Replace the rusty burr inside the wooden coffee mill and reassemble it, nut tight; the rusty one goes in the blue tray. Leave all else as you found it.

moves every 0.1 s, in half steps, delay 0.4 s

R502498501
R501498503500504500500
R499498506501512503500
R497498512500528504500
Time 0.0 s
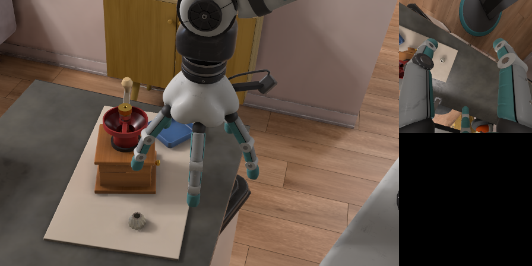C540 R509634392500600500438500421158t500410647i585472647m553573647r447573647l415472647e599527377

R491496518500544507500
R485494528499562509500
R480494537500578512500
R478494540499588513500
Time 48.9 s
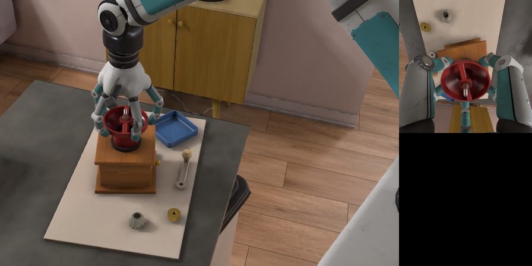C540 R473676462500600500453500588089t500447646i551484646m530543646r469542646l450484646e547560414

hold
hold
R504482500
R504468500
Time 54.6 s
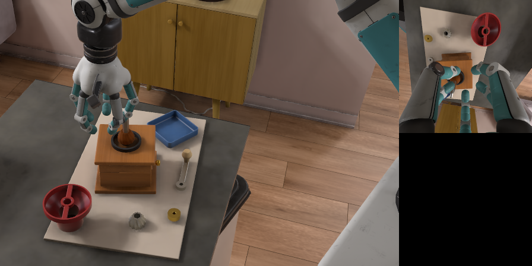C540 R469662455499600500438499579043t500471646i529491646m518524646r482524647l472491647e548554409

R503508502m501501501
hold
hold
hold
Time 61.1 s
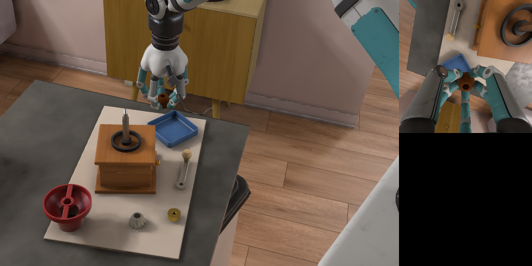C540 R494688495500600499424500565029t500477647i523493647m514518646r488517646l480493646e553571433

R503512499
hold
hold
Ri474505485r512484489
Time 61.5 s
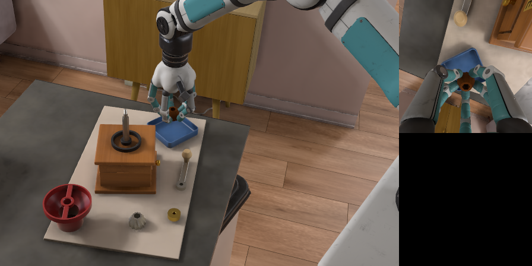C540 R499701501501600500422501563029t500477647i523493647m514518646r488517646l480493646e552579438

hold
hold
R501496498
hold
Rt501518490l520505488
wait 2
R500504500t501517491i474504486r511485490l520505489
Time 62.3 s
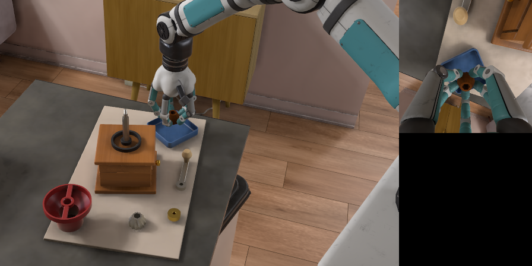C540 R498702501501600500422501563029t500477646i523493647m514518646r487517646l480493646e552579438

R497514501501500503500
R496524500
R497530501
R497528501
R500522500t501517491i475504486m488481488l519505490
R501514498
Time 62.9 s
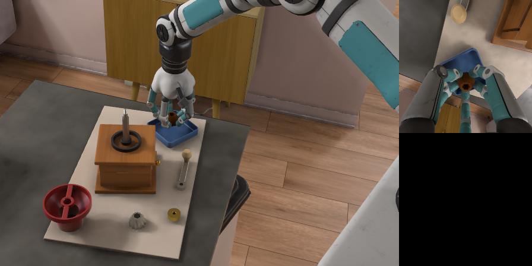C540 R498705501500600500422500563029t500477646i523493647m514518646r487517646l480493646e551581438

R503510499
R503506499t501517491r511486491
hold
hold
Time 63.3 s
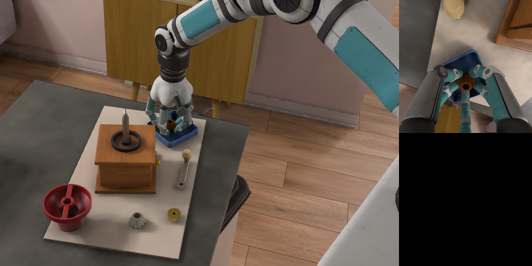C540 R497711501500600500422500563029t500477646i523493647m514518646r487517646l480493646e550585439

R501500498500502500500t501509496i487502494m494490494r505493496l510502495
Rt500499500i499500500m500499500r500499500l501500500
R503500499500502500500i501500500m501500500r500501500l499500500
Rm501500500
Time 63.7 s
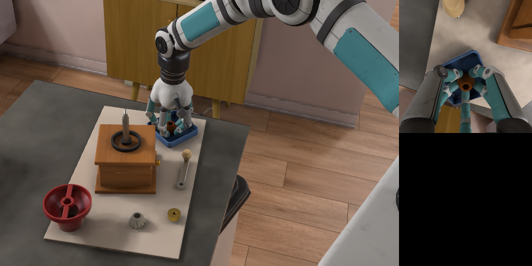C540 R497711501500600500422500563029t500477646i523493647m514518646r487517646l480493646e550586440

R502498497t500500499i501500499m500500499r500501499l500500499
R502496497t500499500i501499500m501501500l499500500
Rt500497500i503499500m502502500r498502500l498499500
Ri503499500m502502500r498502500
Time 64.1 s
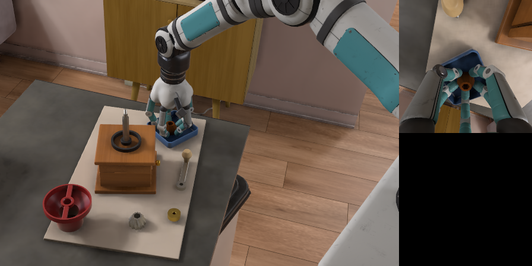C540 R497711502500600500423500564032t500475647i525492647m515520647r486519646l478493647e550586440

Ri503499500m501501500r499501500
hold
R503496499i503499501r500501500l499500500
R503486499t500496500i506498500m502503500r497504500l494498500
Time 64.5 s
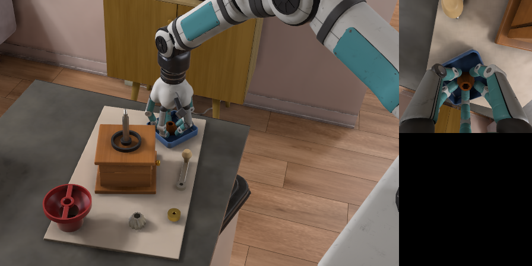C540 R497711501500600500423500564038t500472647i527491646m516522646r485521646l476492647e550586440

R501472498m502504500r497505501
R501448498i502499500
R502428497
R501408491500502500500m501501500r499501500
R499396483
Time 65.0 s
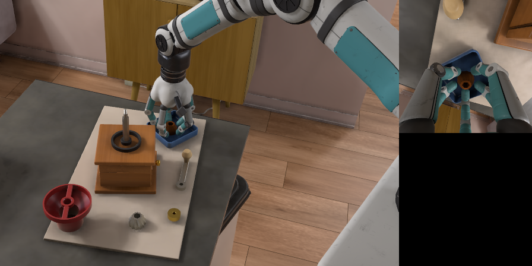C540 R497709501500600500423500564043t500469647i531490647m517524646r483523646l472491647e550584439

R496394469500504500500
R495398455500504500500
R491408438500506500500
R490418425498506499500
